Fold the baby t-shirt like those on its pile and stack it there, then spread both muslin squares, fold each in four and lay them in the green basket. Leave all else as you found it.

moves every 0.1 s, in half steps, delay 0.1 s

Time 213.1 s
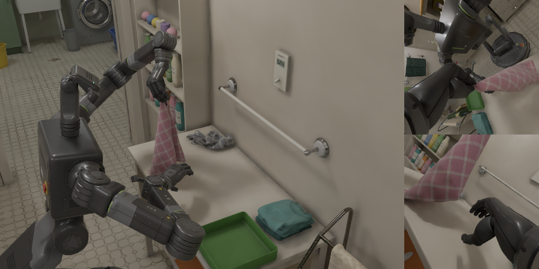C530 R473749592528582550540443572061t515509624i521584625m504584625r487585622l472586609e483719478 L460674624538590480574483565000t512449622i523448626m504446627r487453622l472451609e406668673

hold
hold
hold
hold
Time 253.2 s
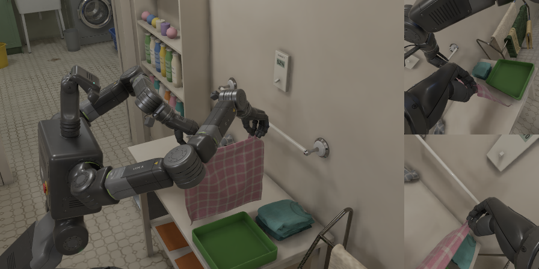C530 R544687575508599508572489569000t514547621i522557625m504557625r488552622l472553609e484663489 L489688548516599498402516514000t516455621i520442626m505446624r487450622l472448609e431655628

R504492489 Le496488489
hold
hold
hold
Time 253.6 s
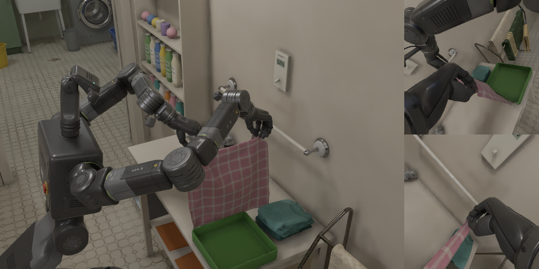C530 R545687573508599508571488569000t514547621i522557625m504557625r488552622l472553609e484663488 L490687547517598497403518515000t516455621i520442626m505446624r487450622l472448609e431653627

hold
hold
R495496503 L494498501
hold
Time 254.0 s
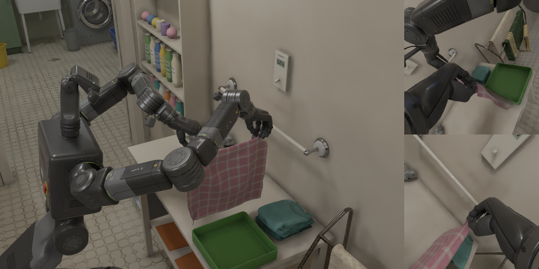C530 R545687573508599508572488569000t514547621i522557625m504557625r488552622l472553609e484663488 L490687547517598497403518515000t516455621i520442626m505446624r487450622l472448609e431653627

L494496501
hold
hold
hold
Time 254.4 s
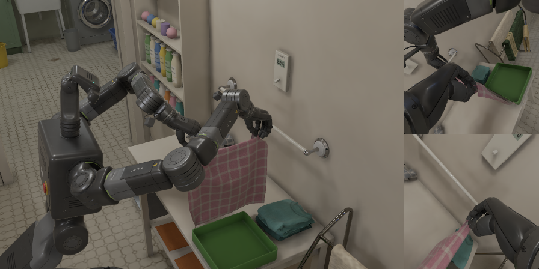C530 R544687574509599508571488569000t514547621i522557625m504557625r488552622l472553609e484663488 L489687547517598497403518515000t516455621i520442626m505446624r487450622l472448609e431653627

hold
hold
hold
hold
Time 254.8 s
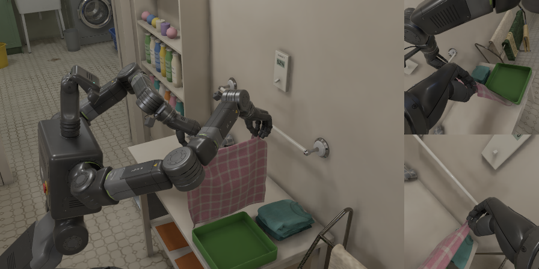C530 R544687574508599508571488569000t514547621i522557625m504557625r488552622l472553609e484663488 L489687547517598497403518515000t516455621i520442626m505446624r487450622l472448609e431653627

hold
hold
hold
hold
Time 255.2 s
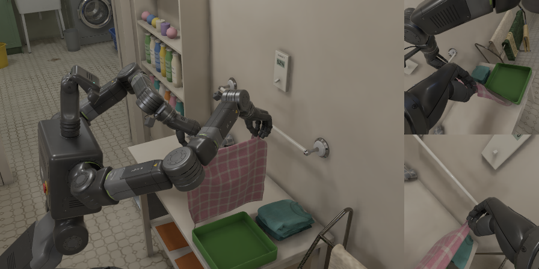C530 R544687574508599508571488569000t514547621i522557625m504557625r488552622l472553609e484663488 L489687547517598497403518515000t516455621i520442626m505446624r487450622l472448609e431653627

hold
hold
hold
hold
